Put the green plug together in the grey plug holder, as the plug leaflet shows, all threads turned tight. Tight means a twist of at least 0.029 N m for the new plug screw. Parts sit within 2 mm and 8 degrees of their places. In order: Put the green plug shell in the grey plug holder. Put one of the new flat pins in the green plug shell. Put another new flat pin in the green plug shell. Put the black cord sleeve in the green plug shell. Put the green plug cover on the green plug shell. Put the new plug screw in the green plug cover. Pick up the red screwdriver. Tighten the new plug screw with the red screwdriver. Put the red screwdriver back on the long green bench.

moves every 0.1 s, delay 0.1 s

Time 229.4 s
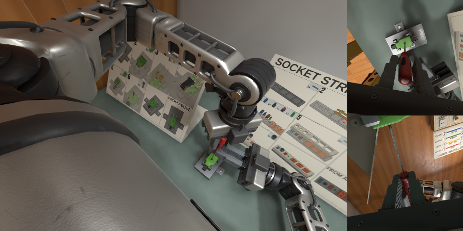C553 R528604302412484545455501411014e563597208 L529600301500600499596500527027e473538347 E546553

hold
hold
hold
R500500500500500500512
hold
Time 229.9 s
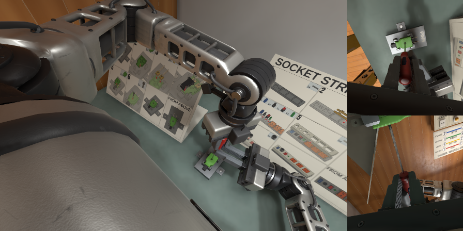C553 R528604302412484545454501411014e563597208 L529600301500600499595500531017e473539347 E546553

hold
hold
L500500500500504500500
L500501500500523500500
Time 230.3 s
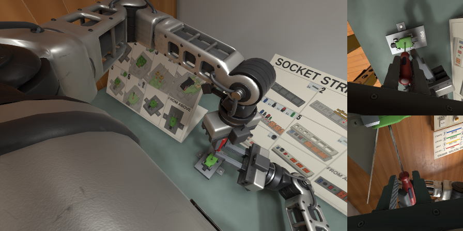C553 R528604302412484545454501411026e563597208 L529600301500600499595500531017e473539347 E546553

R500501500 L499501500500545500500
L499501500500555500500e501493501
L499501500500557500500
L500501500500557500500
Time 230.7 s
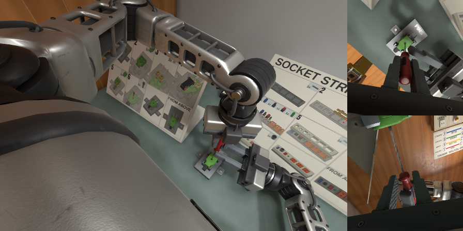C553 R528604302412484545455501411026e563597208 L529600301500600499597500477017e473537347 E546553

L500501501500557500500
L500501501499557500500e500493501
L500501501499557500500
L500501501500558500500
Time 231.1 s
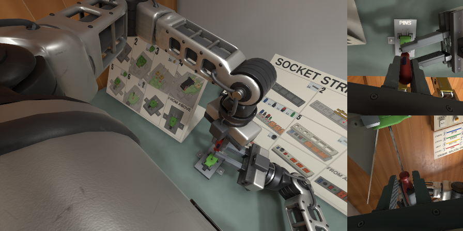C553 R528604302412484545455501411026e563597208 L529600301499600499548500412017e474535347 E546553

L500501501500558499500
L500501501500557499500e501493500
L500501501500557500500
L501501501500557500500
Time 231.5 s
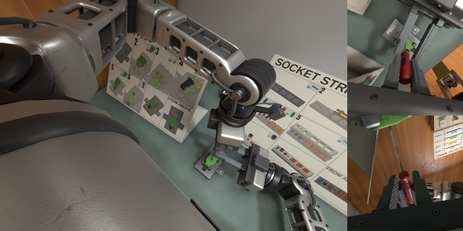C553 R528605302412484545455501411026e563597208 L528600301499600500466500406017e475532347 E546553

L501501501499557500500
L501501501499557500500
L501501501500557500500e502494500
L501501500500557500500
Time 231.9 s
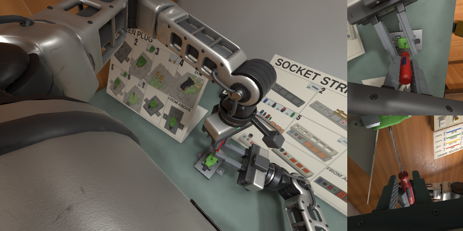C553 R528605302412484545455501411026e563597208 L529600302499600500407499463017e475531347 E546553

L501501500500558500500
L501501500500558500500
L501501500500557500500e501494500
L501501500500557500500
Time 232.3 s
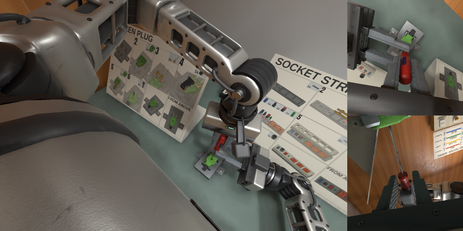C553 R528604302412484545455501411026e563597208 L529599302500600501411499545017e476528347 E546553

L501501500500557500500
L501501500500557500500
L500501499500558500500e501494500
L500501499500558500500
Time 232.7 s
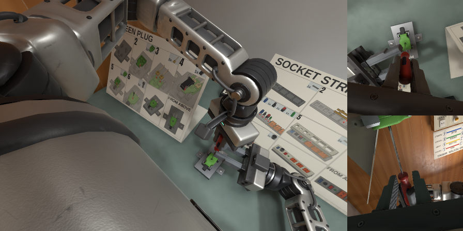C553 R528604302412484545455501411026e563597208 L529599302500600501474500597017e476526347 E546553

L500501500500553500500
L500501500500533500500
L500501500500513500500
hold
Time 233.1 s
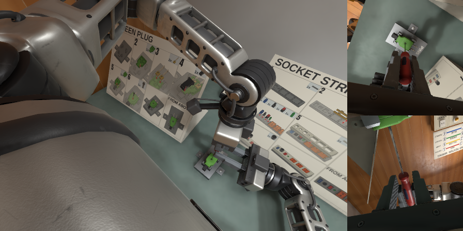C553 R528605302412484545455501411026e562597208 L529600301501600500543500590017e477525347 E546553

hold
R500500500500500500474
hold
hold
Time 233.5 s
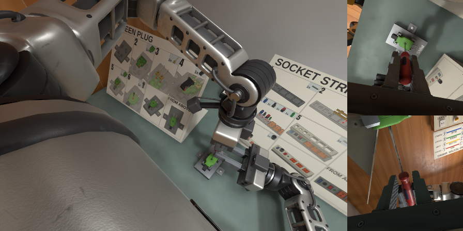C553 R528605302412484545455501411024e563597208 L529600301501600500546500589017e477525347 E546553

R500500500
L500501501500499500510
hold
hold
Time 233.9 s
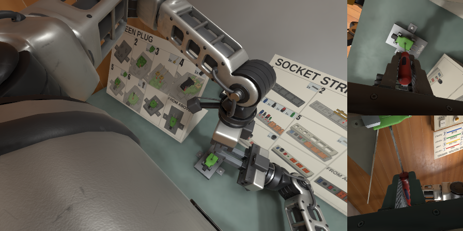C553 R528605302412484545454501411014e562597208 L529600301501600500546500589027e477525347 E546553

hold
L500500500500496500500
L500500500500476500500
L501499501500455499500
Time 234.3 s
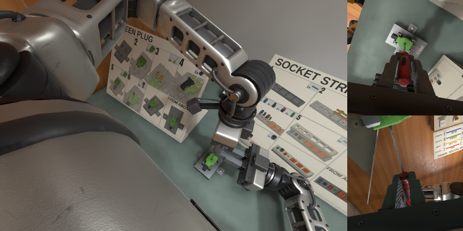C553 R528605302412484545455501411014e562597208 L529600301501600500540500592027e477525347 E546553

L501499501500445499500e499502500
L500500500500443500500
L499500500500443500500
L499500501500443500500
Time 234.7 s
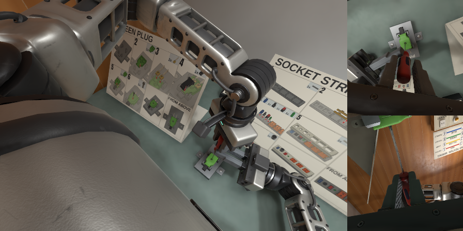C553 R528604302412484545455501411014e562597208 L529600301501600501462500592027e476526347 E546553

L499500501500443500500e499503500
L500500500500442500500
L500500500500442500500
L499500500500443500500
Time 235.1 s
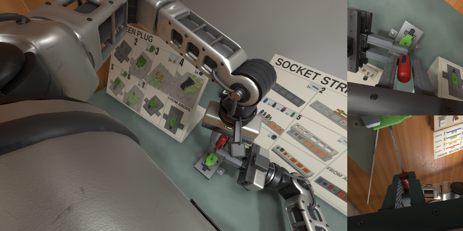C553 R528604302412484545455501411014e562597208 L529600302500600501405500533027e476528347 E546553

L499500500500443500500e499503500
L499500500501443500500
L500500500501443500500
L499500499500443500500
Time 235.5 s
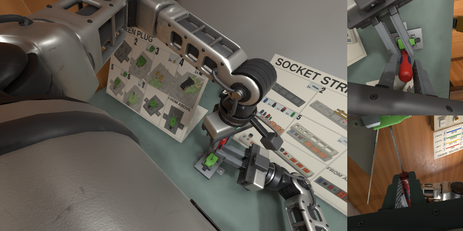C553 R528604302412484545455501411014e563597208 L529600302499600501413500451027e475530347 E546553

L499500499500442499500e498502500
L500500499500442500500
L500500500500443500500
L500500500500443500500
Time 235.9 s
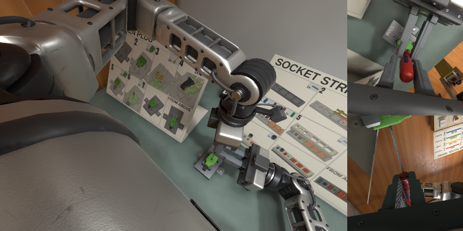C553 R528605302412484545454501411014e562597208 L529600301499600499479499402027e475532347 E546553

L500500499501443500500
L501500499501443500500
L501500499500443500500e499503500
L500500499500443500500
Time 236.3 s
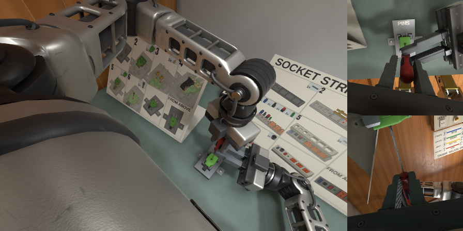C553 R528605302412484545455501411014e562597208 L529600301499600499559500419027e474535347 E546553

L500500499500443500500
L501500500500442500500
L501500500501442500500e500504500
L501500500501447500500
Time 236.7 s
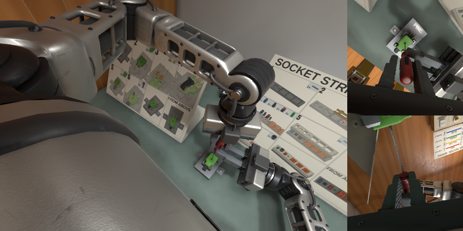C553 R528605302412484545455501411014e563597208 L529600301500600499600499491027e473537347 E546553

L500500500500467500500
L500500500500487500473
L500500500
hold
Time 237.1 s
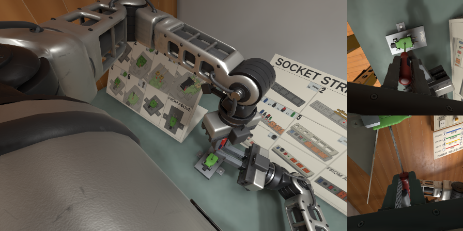C553 R528604301412484544455501411014e563597208 L529599301501600500595500531017e473538347 E546553

hold
R500500500499500500512
hold
hold
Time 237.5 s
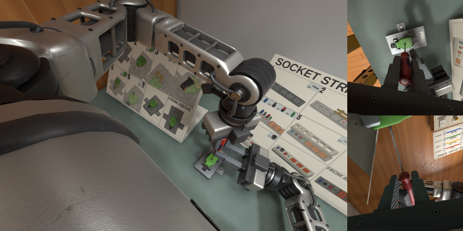C553 R528604302412484545455501411026e563597208 L529599301500600500595500531017e473538347 E546553

hold
L500500500500504500500
L500501500499524500500
L500501500499546500500
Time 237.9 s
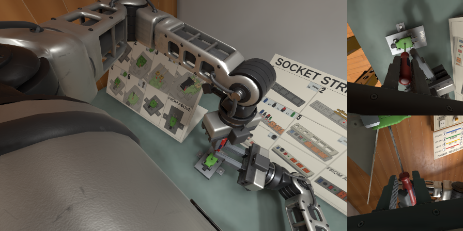C553 R528604302412484545455500411026e563597208 L529600301500600500597500525017e473538347 E546553

L499502500500557500500e501492501
L499502500500558500500
L499502500499558500500
L499502501499559500500
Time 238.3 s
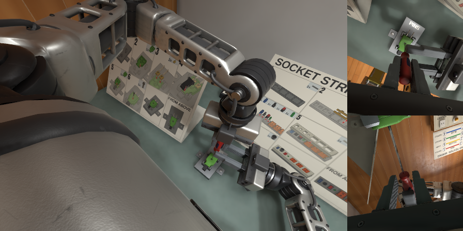C553 R528604302412484545455500411026e563597208 L529600301500600499585500447017e474536347 E546553

L499502501500559500500
L500502500500559500500e503494500
L500502501500559500500
L500502501500559500500
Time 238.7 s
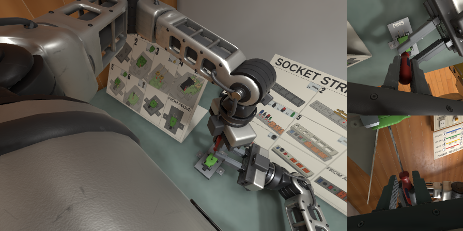C553 R528604302412484545455500411026e563597208 L529600301499600500513500401017e474534347 E546553

L500502501499558500500
L500501501500558500500e500494501
L500501501500559500500
L501501501500559500500
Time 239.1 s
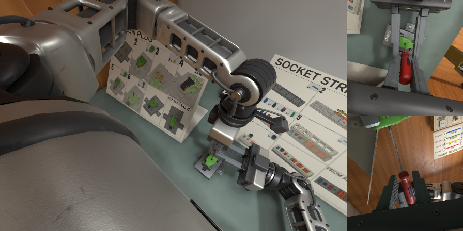C553 R528604302412484545455500411026e563597208 L529600301499600500433500425017e475531347 E546553

L501502501500559500500
L501502501500559500500e502493500
L501502501500559500500
L501502501500558500500
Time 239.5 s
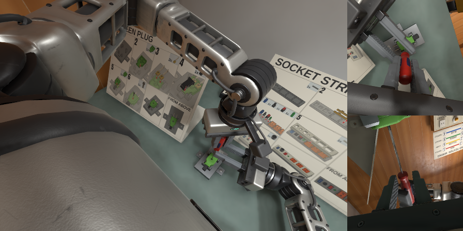C553 R528604302412484545455500411026e563597208 L529600302500600501400500503017e476529347 E546553

L501502500500558500500
L501502500500559500500
L501502500500559500500e501494500
L501502500500559500500
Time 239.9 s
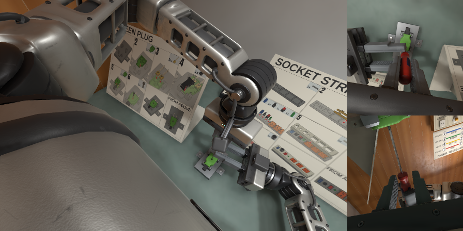C553 R528604302412484545455500411026e563597208 L529600302500600501437499578017e476527347 E546553

L501502500500559500500
L501502500500559500500
L500502500500559500500
L500502499500555499500e500494500
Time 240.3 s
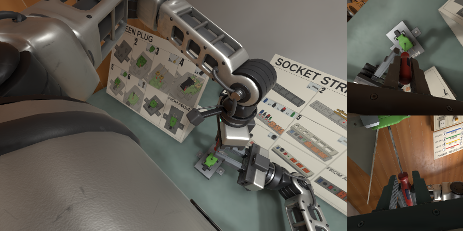C553 R528604302412484545455500411026e563597208 L529600301500600500518500598017e477525347 E546553

L501502500500535499500
L501502500500514500500
hold
hold
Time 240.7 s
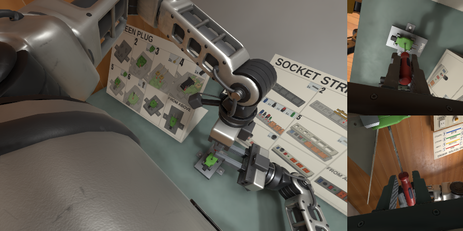C553 R528604302412484545455500411026e563597208 L529600301500600500557500582017e477523347 E546553

L501501500500491499500
L501501500500484499500
L500500500500488499500
R501499500 L500499500
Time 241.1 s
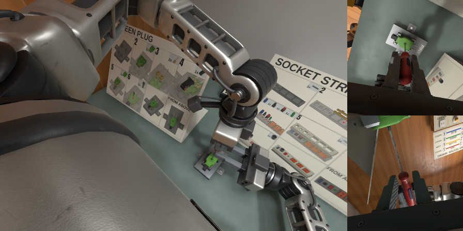C553 R528604302412484545455500411026e563597208 L529600301500600500546500589017e477524347 E546553

R500497500 L500497500
R500495500 L501494500
R500492500 L500491500500501500500
R500489500 L500490500
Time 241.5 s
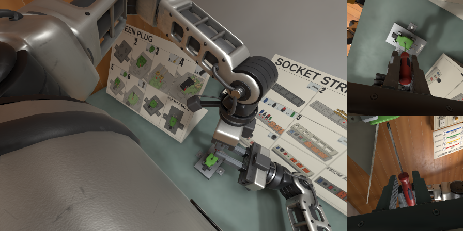C553 R528603302412484545455500411026e563597208 L529598301501600500545499589017e477523347 E546553

R500488500 L500489500
R500490500 L500489500
R500494500 L500493500
hold
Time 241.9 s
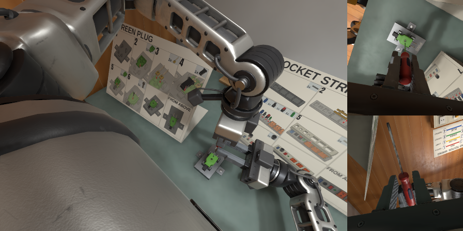C553 R528598302412484545455500411026e564597207 L529593301501600500546499589017e476521347 E546553

hold
R500500500
R500500500500500500474
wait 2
L500500501
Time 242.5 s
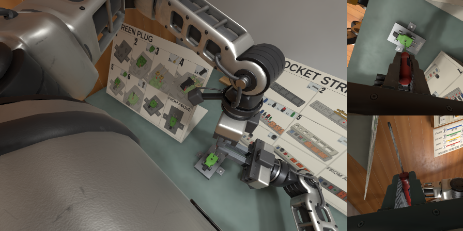C553 R528598302412484545455500411014e564597207 L529593301501600500546499589017e476521347 E546553

L500500501500500500515
hold
hold
hold
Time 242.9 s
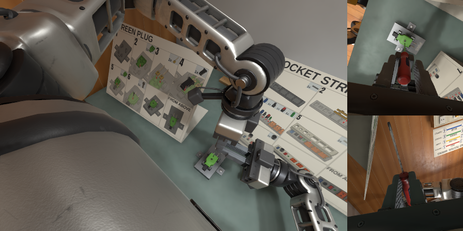C553 R528598302412484545455500411014e564597207 L529593301501600500546499589032e476521347 E546553

L500499500500498500500
L500496500500491500500
L500491500500482500500
L500486500500471500500
L500483500500463500500
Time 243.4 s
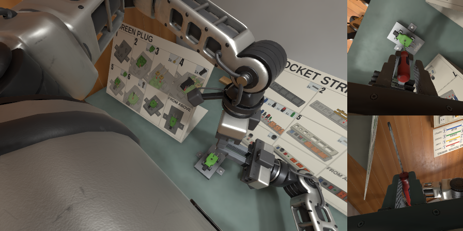C553 R528598302412484545455500411014e564597207 L529591301501600500533499594032e475520347 E546553

L500481500500459500500e497488499
L500480500500458500500e498486498
L500480500500458500500e498487498
R500498500 L500480500500457500500e496487499
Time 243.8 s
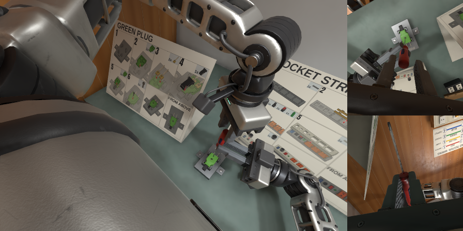C553 R528598302412484545455500411014e564597207 L529583301501600501476499597032e474515346 E546553

R501489499499500499500 L500480500500457500500e497487498
R502480496498501495500 L500481500500458500500e498487497
R507487489492501485500 L500481500500459500500e498488497
R512500482487501476500 L500482500500462500500e497488497
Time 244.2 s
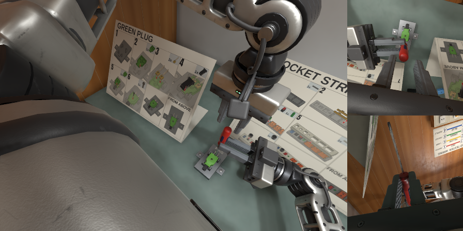C553 R529594301412488545454500411014e566596205 L529575301500600501423500564032e473510345 E546553

R516507478484501471500 L500486500500470500500e498489497
R518509476483501470500e540474484 L500491500500479500500
R519509476483501470500e536473491 L500495500500489500500
R519508475483501470500e532473498 L500498500500496500500
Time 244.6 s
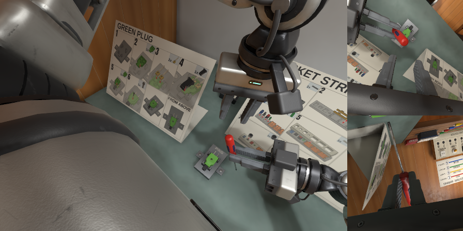C553 R535595292417533544453499412014e583587196 L529569301500600501403500524032e472506344 E546553

R519507475483501470500
R520507475483501470500
R522506474483502470500
R523507474483502470500
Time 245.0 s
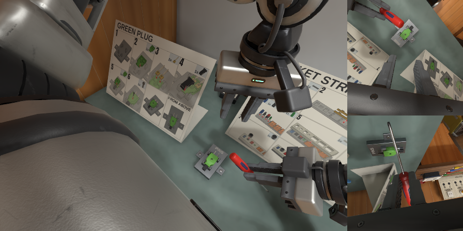C553 R543598281442575532451499413014e595576197 L529568301500600501402500520032e472505344 E546553

R521517475484501471500
R518530479486501475500
R511541487491501484500
R505547494
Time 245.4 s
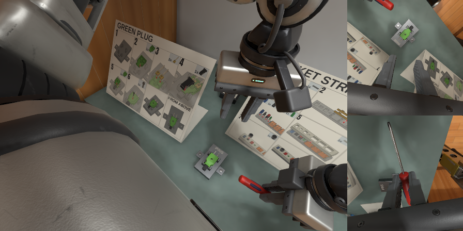C553 R552606271479597513448500414014e599569203 L529568301500600501402500521032e472505344 E546553

R501541498499500499500
R500530499
R499515500
hold
